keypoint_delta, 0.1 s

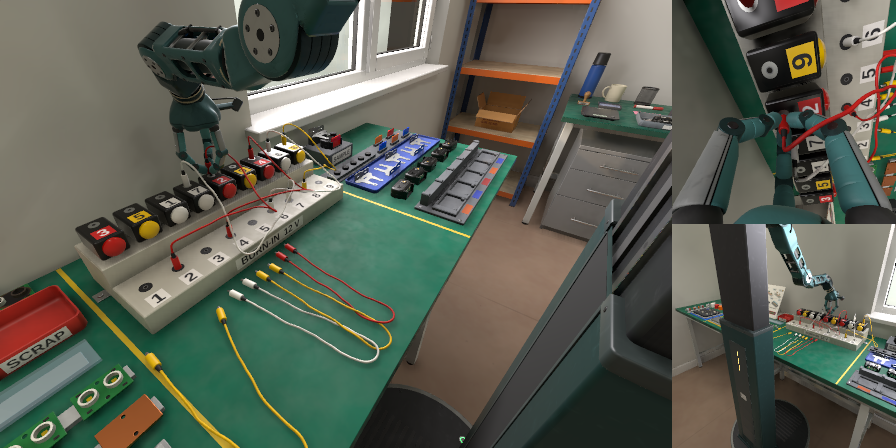R -279 295 629, 0 100 0, 17 0 -99, 6, tips 0 -12 151, 10 6 151, -9 5 150. Base. Camera 442, 1 58 82, 100 -2 0

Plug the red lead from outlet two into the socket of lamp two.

R500513499500500504501500496t500520488i476485481m522487482 B500500500
